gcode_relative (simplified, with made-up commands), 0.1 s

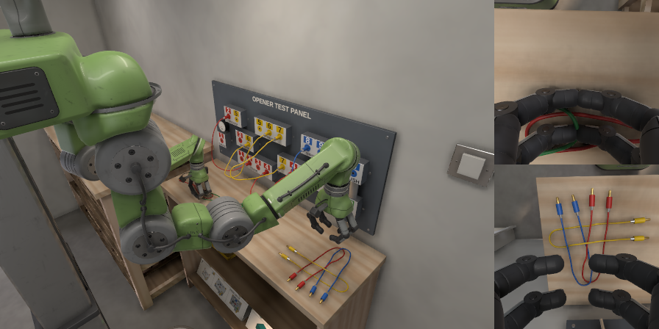R 504 -329 198, 0 0 -100, -1 100 0, 20, tips 18 -18 130, 18 18 130, -18 18 130, -18 -18 131. L 468 328 -1, -6 0 -100, 0 100 0, 0, tips 18 6 131, 18 -4 132, -18 -6 131, -18 6 131. Base. Camera -50 -666 805, 54 67 -51, 76 -65 -6

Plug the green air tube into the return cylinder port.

T1 G91 G1 X0.0 Y0.0 Z0.0 A0.0 B0.0 C0.0 S20.2
T2 G91 G1 X-1.2 Y-1.2 Z4.4 A0.0 B0.0 C0.0 S0.5
